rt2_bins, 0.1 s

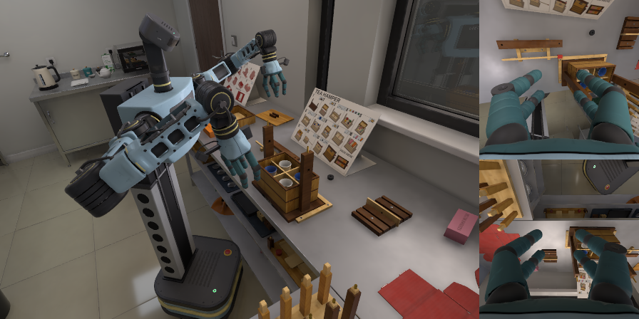R 413 -299 343, 18 15 -97, -67 74 -1, 47, tips 19 -32 131, 19 32 131, -19 32 131, -19 -32 131. L 412 298 346, 20 -16 -97, 63 -73 25, 50, tips 19 33 131, 19 -33 131, -19 -32 132, -19 32 131. Base. Camera 575 -839 753, -25 80 -54, 97 25 -9

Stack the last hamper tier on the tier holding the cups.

0 128 128 128 128 128 128 146 128 128 128 128 128 128 128 128 128 128 128 128 128 128 128 128 128 128 141 128 128 128 128 128 128 128 128 128 128 128 128 128 127 129
